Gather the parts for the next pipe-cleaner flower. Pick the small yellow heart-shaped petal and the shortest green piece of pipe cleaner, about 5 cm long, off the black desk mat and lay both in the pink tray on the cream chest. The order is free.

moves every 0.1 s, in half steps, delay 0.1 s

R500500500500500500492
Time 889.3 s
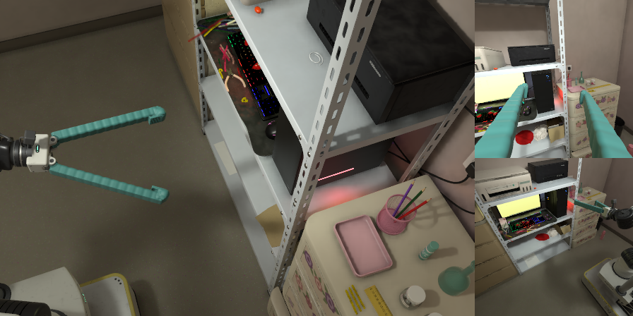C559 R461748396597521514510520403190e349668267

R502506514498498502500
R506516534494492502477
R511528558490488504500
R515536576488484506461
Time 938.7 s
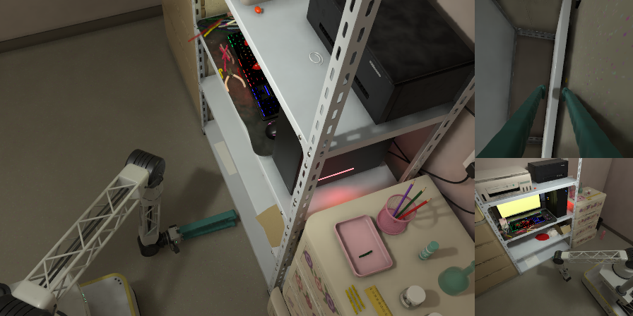C559 R504999475593507536493600497062e418888466

R508508498
R508506500
R504508498
R500500500
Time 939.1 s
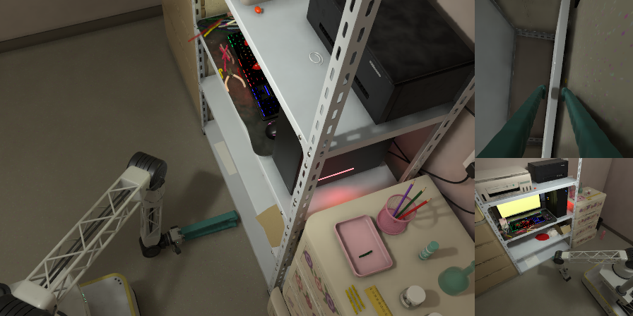C559 R506999475593506536494600498059e419891465

R500498500
hold
hold
hold
hold
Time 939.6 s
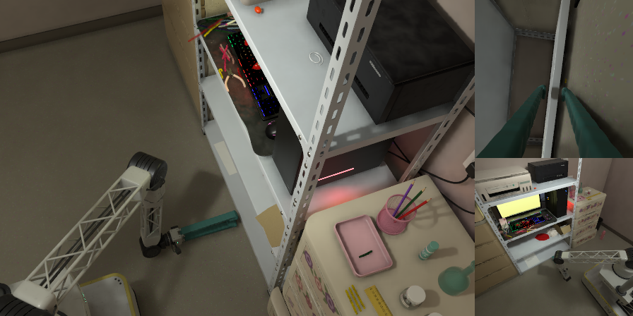C559 R506999475593506536494600498059e419891465

R502498498
R502496498
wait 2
R500498500
hold
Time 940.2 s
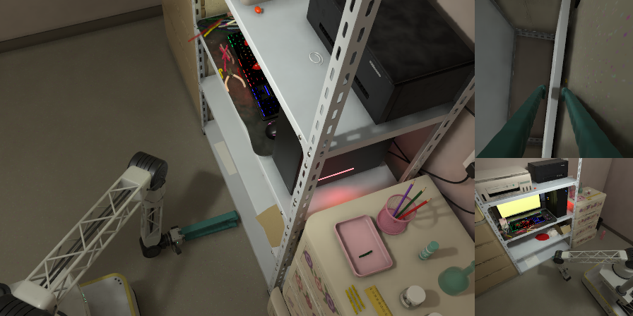C559 R506999475593506536494600498059e420890465

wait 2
R500502500
R500504500
R500504500
R500504500
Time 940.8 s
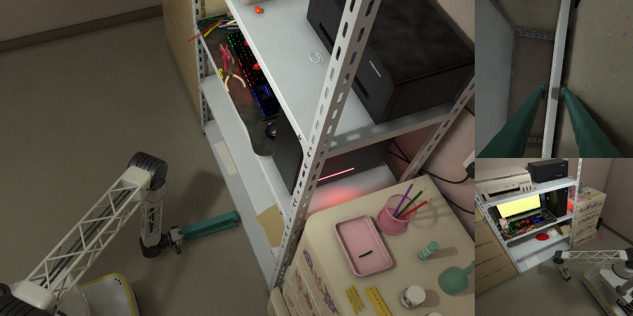C559 R506999475593506536494600498059e420891465

hold
hold
R500502500500500500503
R500502500500500500503
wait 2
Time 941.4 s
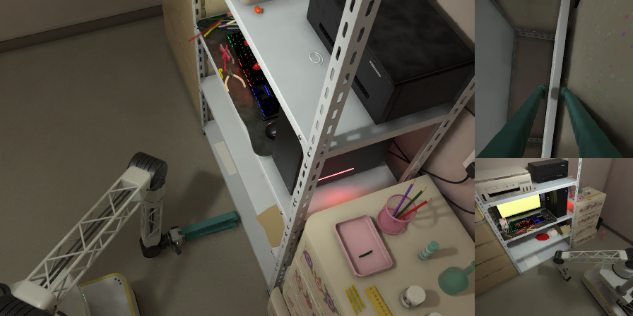C559 R506999475593506536494600498059e420891465

hold
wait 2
R500496504496508496500
R498490510492518490500
R494490520492526488500
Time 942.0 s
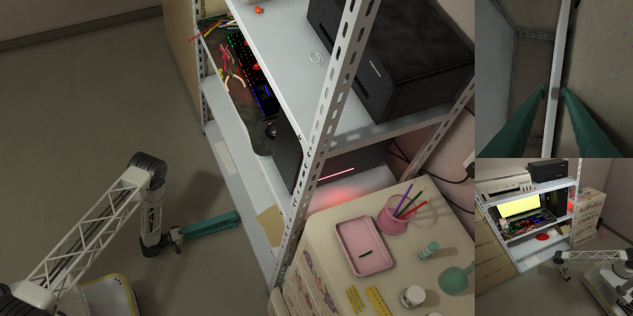C559 R506999475594506534495600497061e418891466

R492496524494530490500
R490498526498532494500
R490500524500534498500
R490500524504532502500
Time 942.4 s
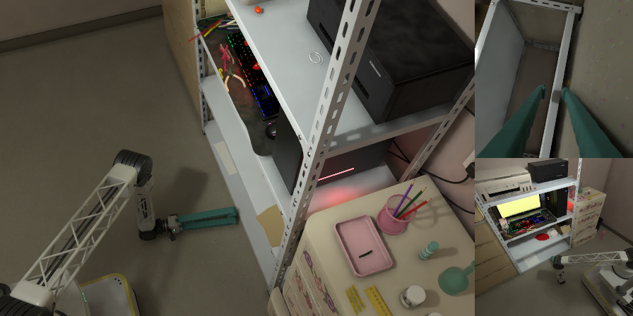C559 R505999479598499517502600493062e403893470

R492500524506532504500
R492500522508530508500
R494500520508528512500
R494500520508520512500
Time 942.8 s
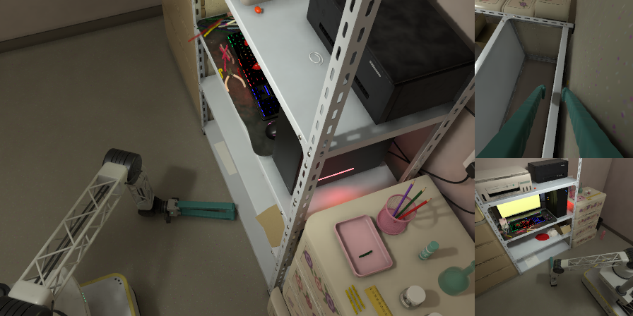C559 R503999484600500490500600497062e393894473

R492504518506514508500
R494504516
R496504514
R498502508500500502500
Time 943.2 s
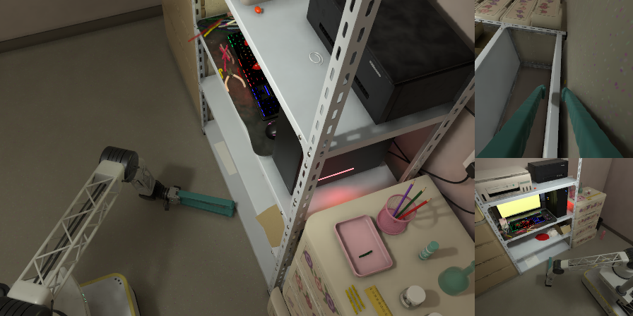C559 R502999488598505479495600501062e391893474

hold
R500498500
hold
hold
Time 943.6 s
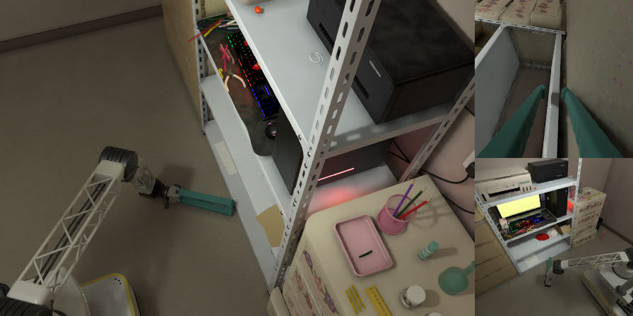C559 R501999489597506478494600501062e390893474

hold
R502500500
R508500498
R510500498
R512500498
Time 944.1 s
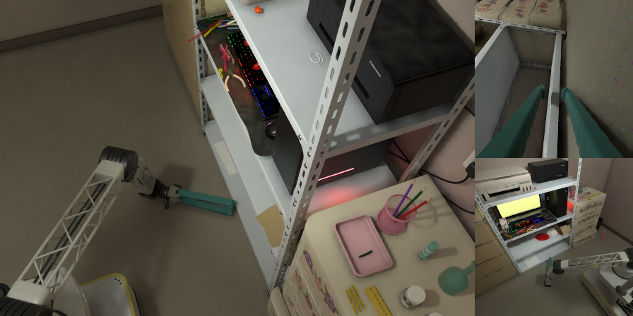C559 R502999489598506479494600501062e391893474

R512500498
R512498498
R510498498
R510498498
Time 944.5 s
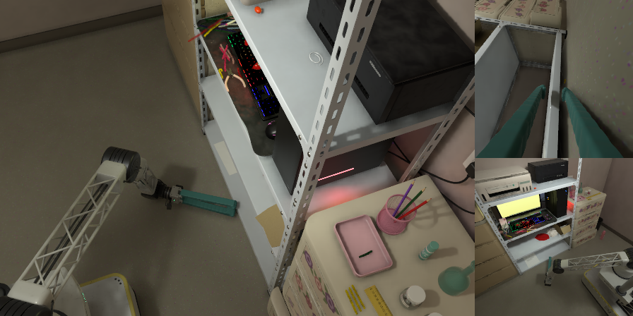C559 R505999488597506479494600501062e393893473

R512500498
R512500498
R512500498
R512498498
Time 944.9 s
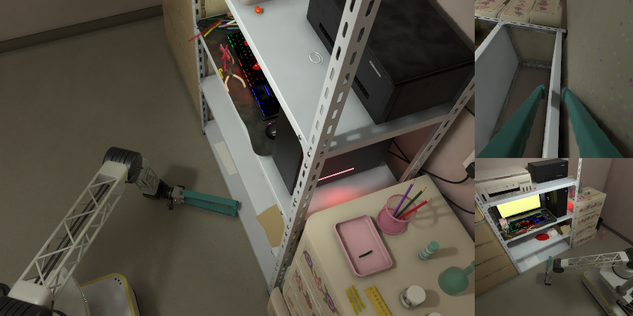C559 R507999488597506479494600501062e395893473

R512498498
R512500498
R510500498
R510500496
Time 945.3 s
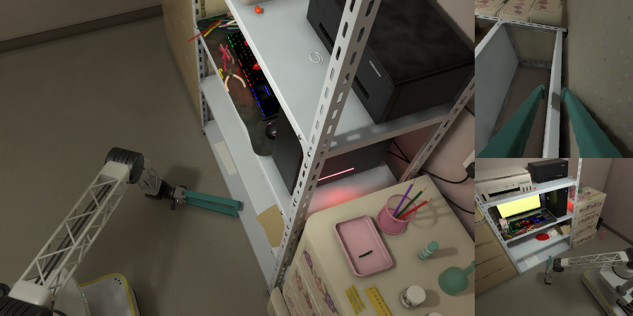C559 R510999488597506479494600501062e397893472

R510498498
R512500498
R512500498
R512500498
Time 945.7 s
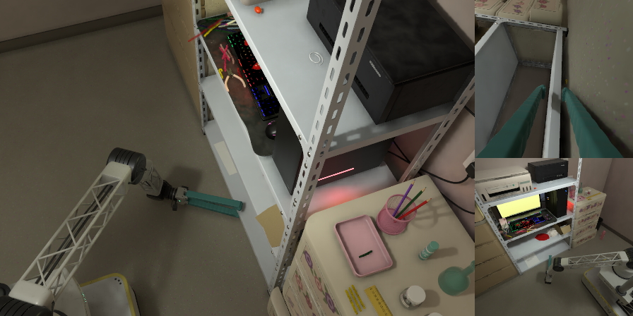C559 R512999487597506479494600501062e398893472

R512498498
R512498498
R512500498
R512500498
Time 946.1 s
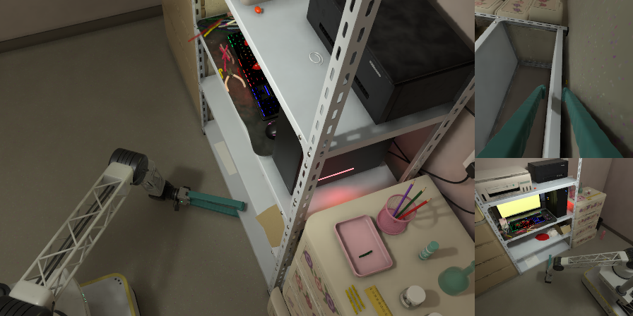C559 R514999487598506479494600501062e400893471

R510500498
R510500498
R510500498
R512500496
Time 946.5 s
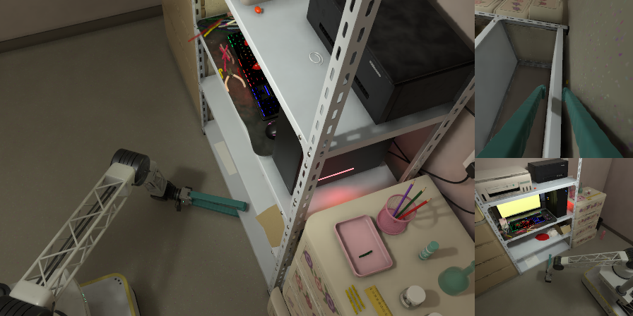C559 R517999486597506479494600501062e402893470

R512498498
R512498498
R512500498
R512500498
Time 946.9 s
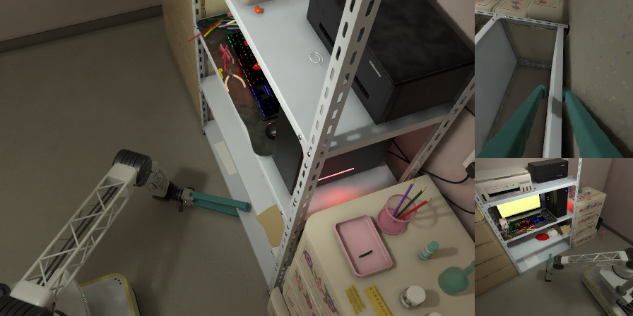C559 R519999486597506479494600501062e404893470

R512500498
R510500498
R510500496
R512498498
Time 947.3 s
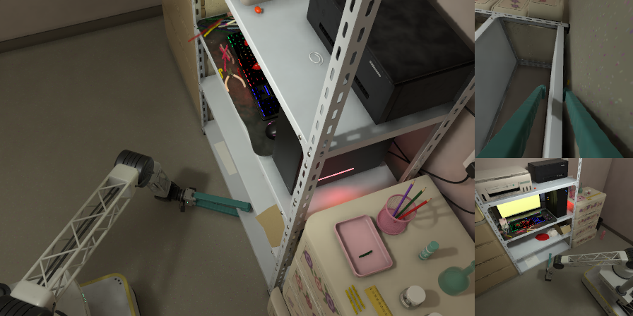C559 R522999485597506479494600501062e406893469

R512498498
R510500498
R510500498
R512500498
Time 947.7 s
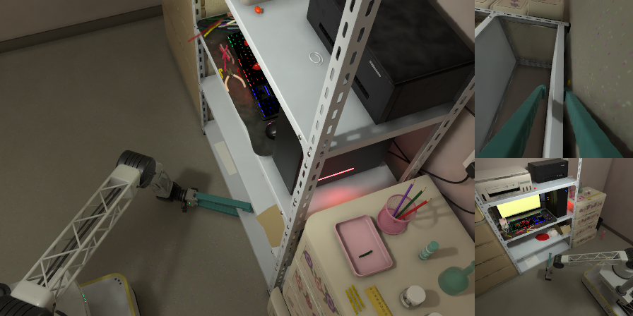C559 R524999485597506479494600501062e408893469

R512500498
R512500498
R512498498
R512498498
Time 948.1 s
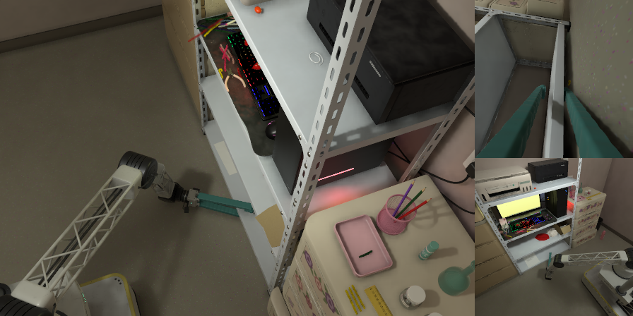C559 R526999484597506479494600501062e410894468

R512500498
R512500498
R510500498
R510498498
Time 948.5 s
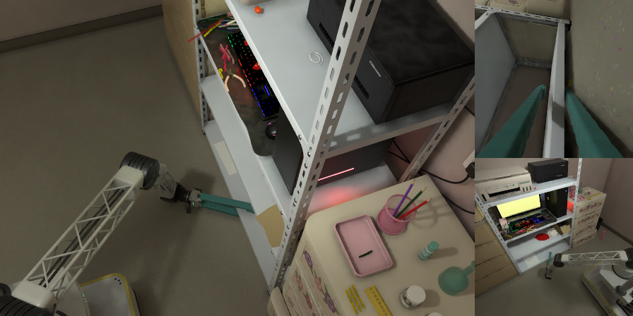C559 R529999484597506479494600501062e412894467

R510498498
R512498498
R512500498
R512500498
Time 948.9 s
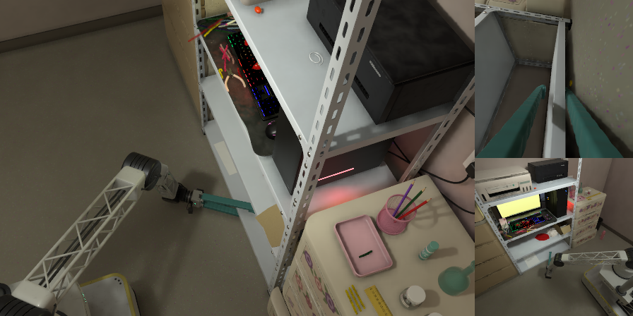C559 R531999483597506479494600501062e413894466

R512500498
R512498498
R512498498
R512498498
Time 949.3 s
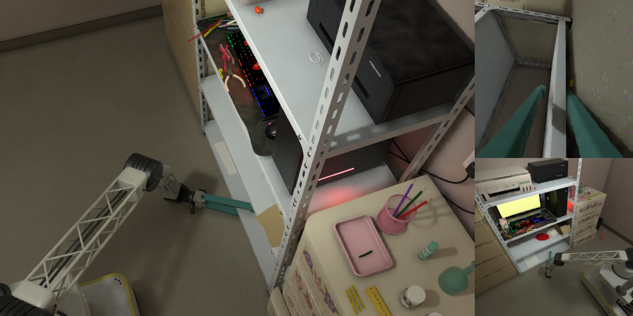C559 R534999483597506479494600501062e415894466

R512500498
R510500498
R508500498
hold
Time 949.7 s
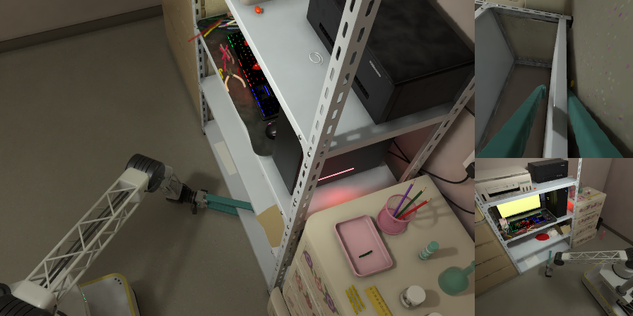C559 R536999482597506479494600501062e417894465

hold
hold
R500500498
R498500494
R498498490500502500500
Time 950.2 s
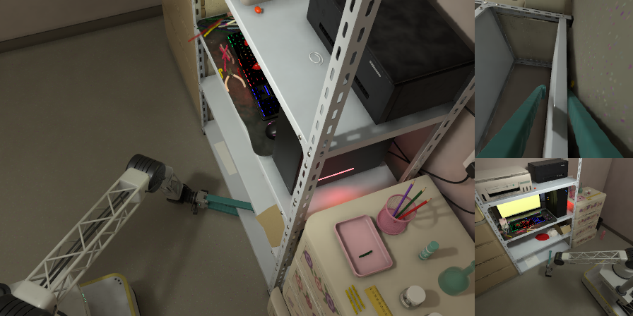C559 R537999482598506479494600501062e417894465

R498498488500504500500
R498500488500504500500
R498500490500504500500
R498498490500504500500
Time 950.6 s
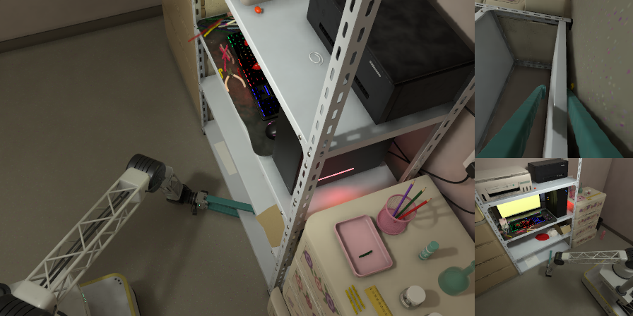C559 R536999480597506477494600501062e418894465

R498498490500504500500
R498500490500504500500
R498500490500504500500
R498500488
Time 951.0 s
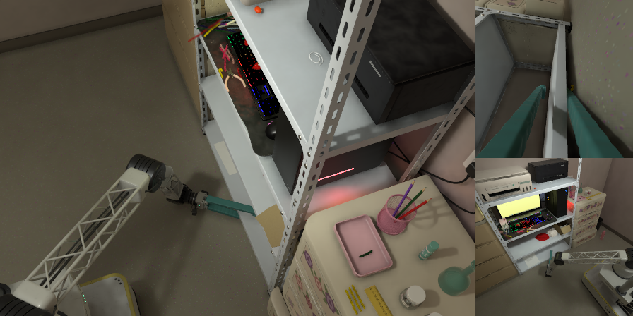C559 R536999478596506474494600501062e417894465

R498500488500504500500
R498500490
R498500490500504500500
R498498488500504500500
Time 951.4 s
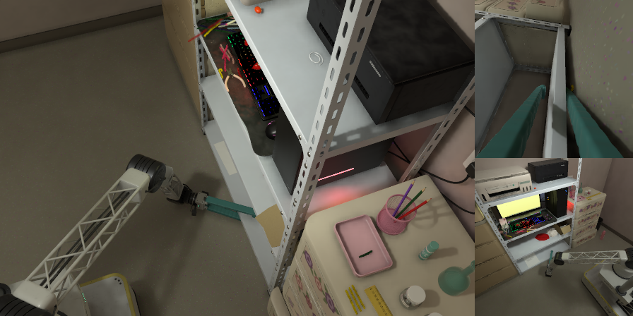C559 R535999475596506472494600501062e418894465

R498498490500504500500
R498500490500504500500
R498500490
R498500488500504500500
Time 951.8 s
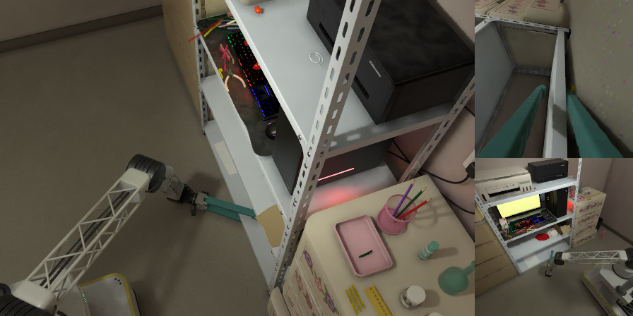C559 R535999473595506470494600502061e418894464

R498500488
R498500492500504500500
hold
hold
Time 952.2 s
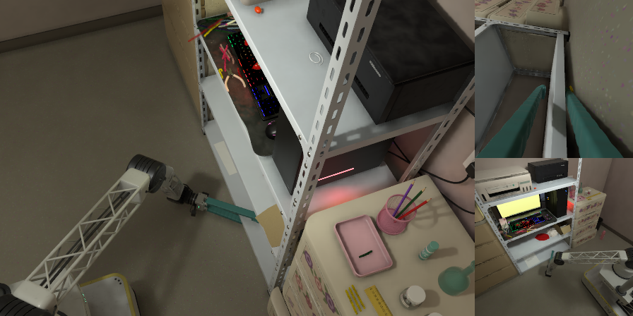C559 R534999471595506468494600502061e418894464

hold
R500498500
hold
hold
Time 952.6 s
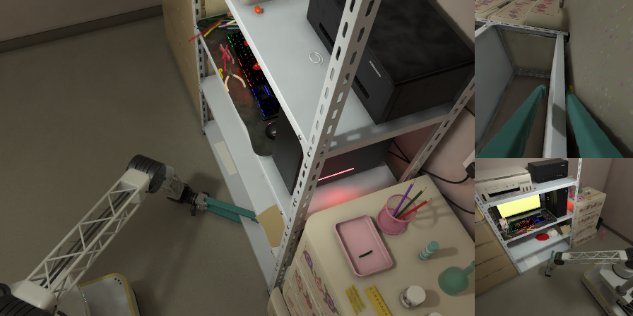C559 R534999471594506467494600502062e418895464

hold
hold
hold
hold
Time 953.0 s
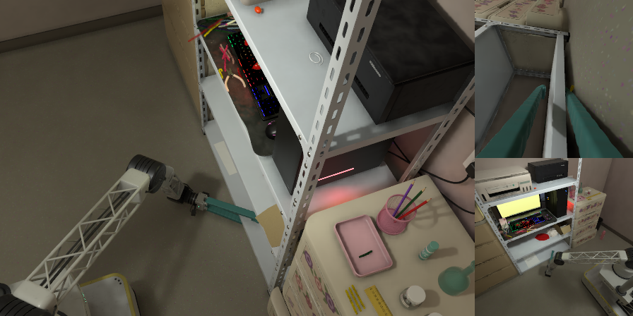C559 R534999471594506467494600502062e418895464

hold
hold
R498500500500504500500
R494500500500510500500
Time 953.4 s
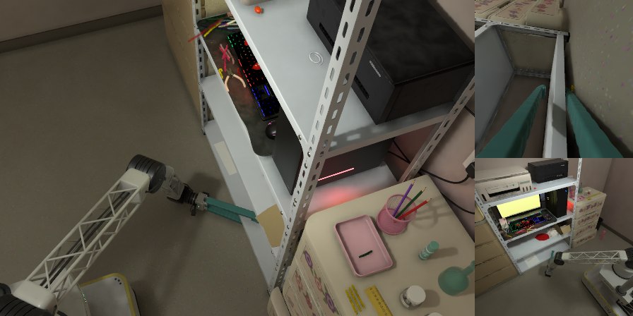C559 R534999471594506467494600502062e418895464

R490500500500514500500
R488500500500516500500
R490500498500514500500
R492500494500510500500
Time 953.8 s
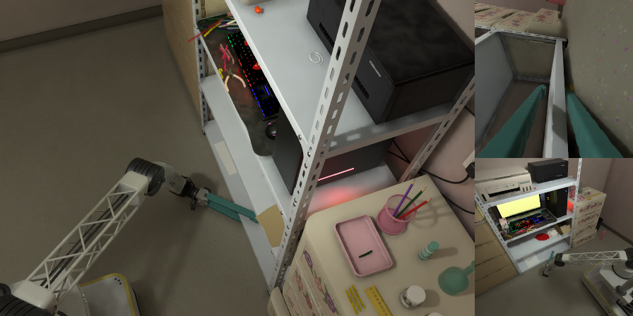C559 R532999471590506457494600502062e416899463

R494498490500506498500
R494500490500504498500
R496502488500506500500
R496500490500506500500
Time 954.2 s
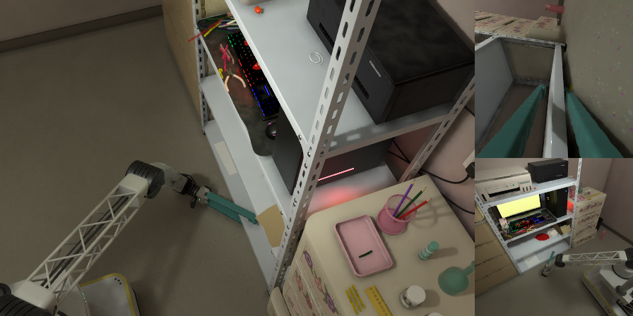C559 R531999469588506453495600503062e415902462

R496498488500506500500
R496498490500506500500
R496500490500506500500
R494502488500506500500
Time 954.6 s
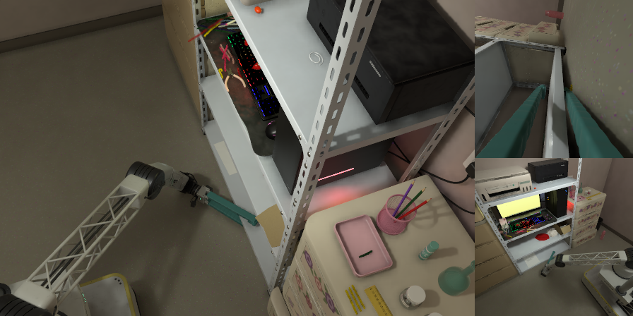C559 R530999467585506448495600503062e416904462

R496500490500506500500
R496498490500506500500
R494498490500506500500
R494498490500506500500
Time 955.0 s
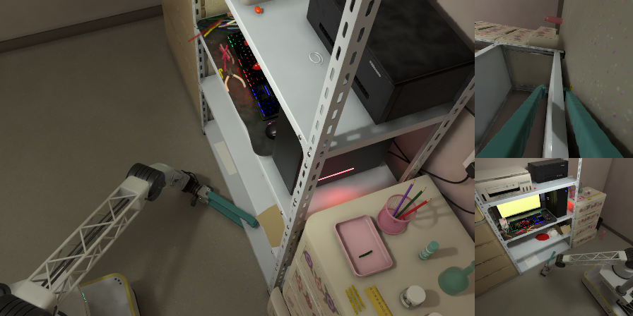C559 R529999465583506445495600503062e416905461

R496500490500506498500
R494500490500506498500
R494500490500506500500
R494498490500506500500
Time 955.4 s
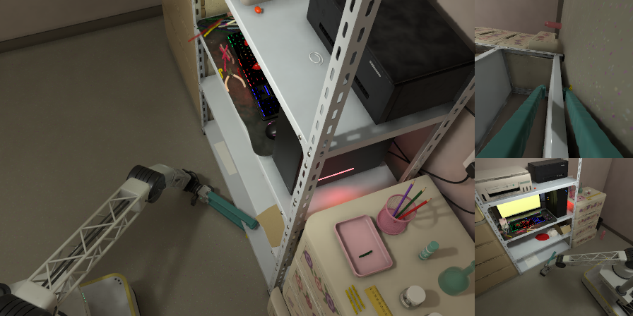C559 R528999463581506442495600504061e416908460

R494500490500506500500
R494500490500506500500
R494500490500506500500
R494500490500504500500
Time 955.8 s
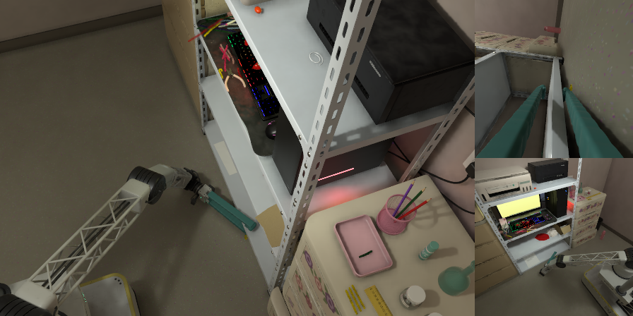C559 R527999461578506438495600504062e416909459

R494500488500504500500
R494498488500506500500
R496500492500506500500
hold
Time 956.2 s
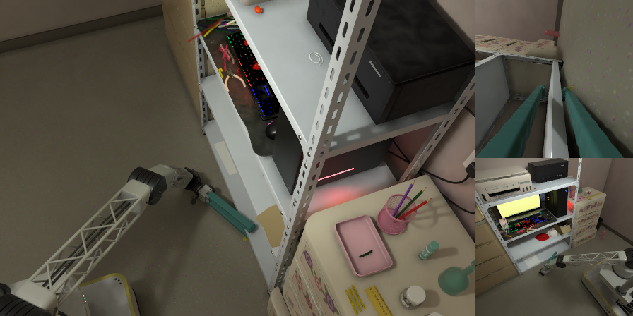C559 R525999458576506435495600504062e416910459

hold
R498498496
R494498490
R492498490
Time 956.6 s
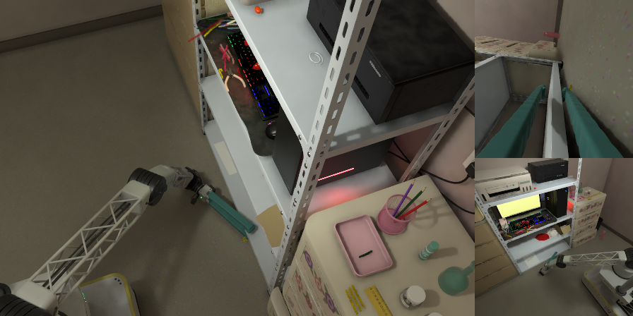C559 R525999458575506435495600504062e416910458

R492500490
R490500488
R490498488
R488498488
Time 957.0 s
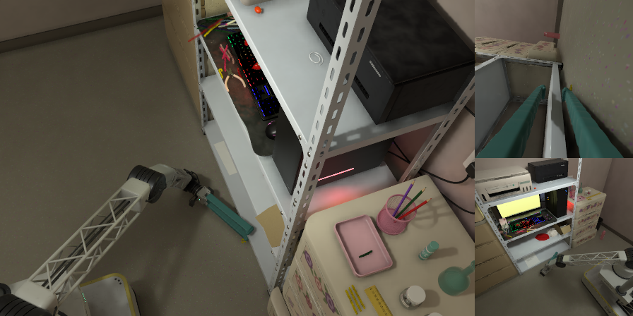C559 R523999455576506435495600504062e416907460

R488498488
R488500486
R488500486
R488500486
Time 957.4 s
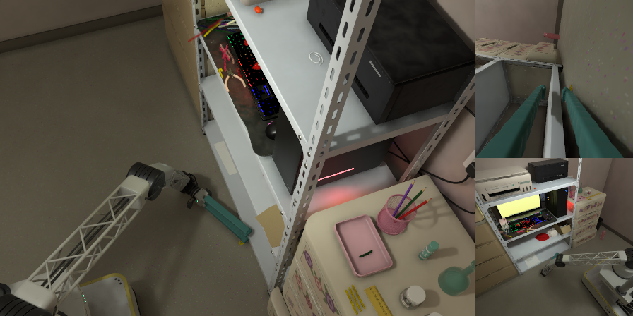C559 R520999453576506435496600504062e416904461

R488500486
R488500486
R488500488
R490498488
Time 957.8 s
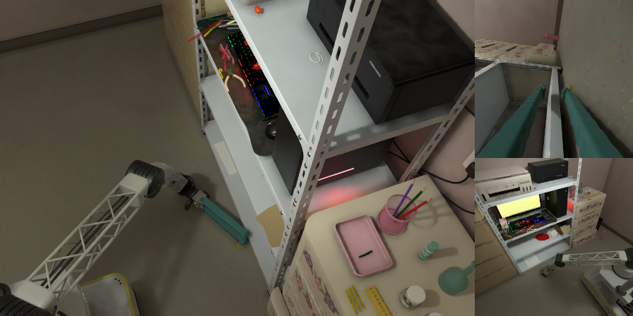C559 R518999450576506435496600504062e416902463

R490498486
R488498486
R488500486
R490500488
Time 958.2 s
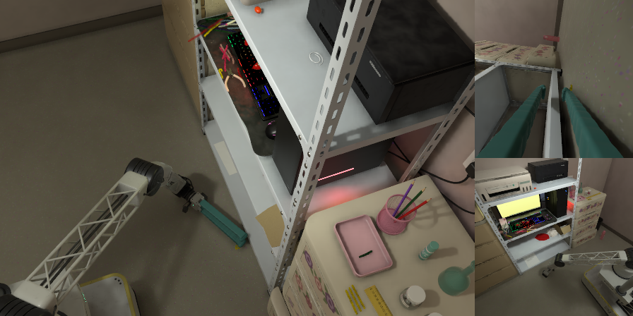C559 R515999447576506435495600504062e415900464

R490500486
R488498486
R488500486
R488500486
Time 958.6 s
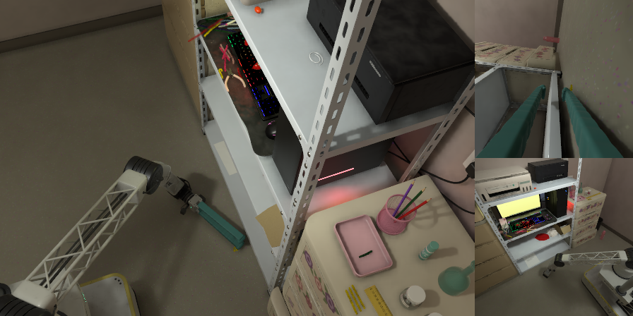C559 R513999444576506435496600504062e414898465

R488500486
R488498488
R490500488
R490500488
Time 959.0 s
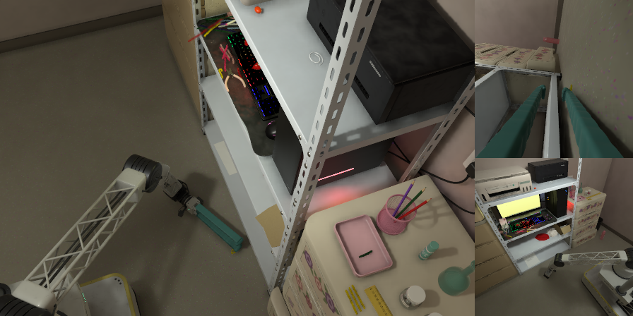C559 R511999441576506435495600504062e414896465

R490500486
R492498492
hold
hold
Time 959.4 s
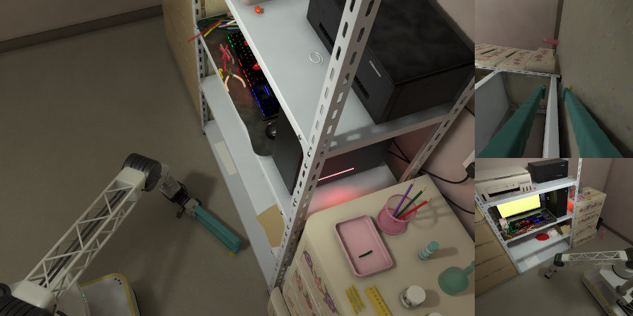C559 R509999439576506435495600504062e413895466

hold
R504490504500500500497
R508482510498500502496
R506480510494498508500
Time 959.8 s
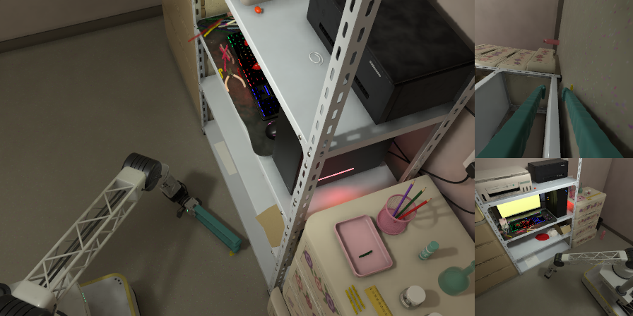C559 R509999440576506435495600504062e413894466

R500484504488494516500
R496486502484490522500
R494486502482490524500
R492488502480490526500
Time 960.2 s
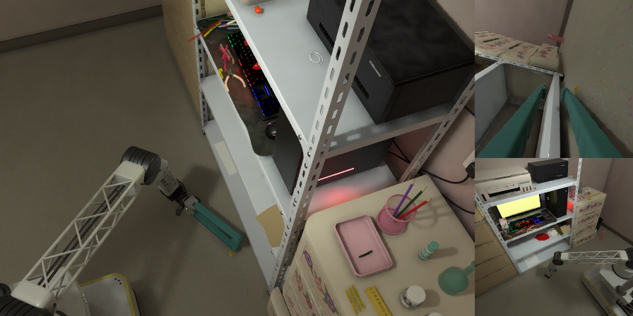C559 R509999441578509438483598494058e413886469

R492488502480490528497
R494488500482490528500
R494488500482490526500
R492488500480492526500
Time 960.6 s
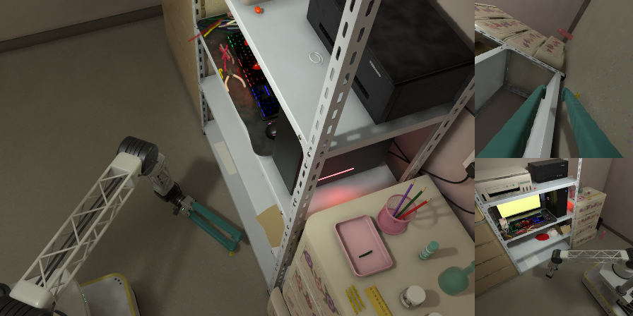C559 R508999441581516444466592478058e412874472

R492488500480492526495
R492488500480490526500
R490490498482490528500
R488494498482490528500
